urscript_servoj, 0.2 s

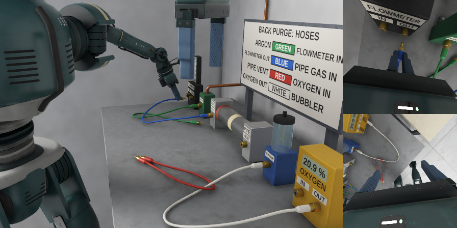R joints 118 8 -96 69 -63 98 -119, 483 -2 1201, 0 0 -100, 0 -100 0, 110. L joints 85 130 -113 74 -67 42 -25, 53 781 909, 32 27 -91, 66 -75 0, 13. Torso joints 438. Base. Camera 680 -494 1288, -44 84 -31, 89 46 0
servoj([2.0626, 0.1387, -1.6774, 1.1971, -1.1034, 1.7148, -2.0754]) # right
rq_move(0) # right
servoj([1.4820, 2.2662, -1.9779, 1.2857, -1.1677, 0.7351, -0.4370]) # left
rq_move(226) # left
set_torso([0.438])
set_base([0.000, 0.000, 0.0000])

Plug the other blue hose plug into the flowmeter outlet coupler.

servoj([1.4849, 2.2620, -1.9777, 1.2804, -1.1662, 0.7384, -0.4429]) # left
rq_move(254) # left
set_base([0.000, 0.000, 0.0002])
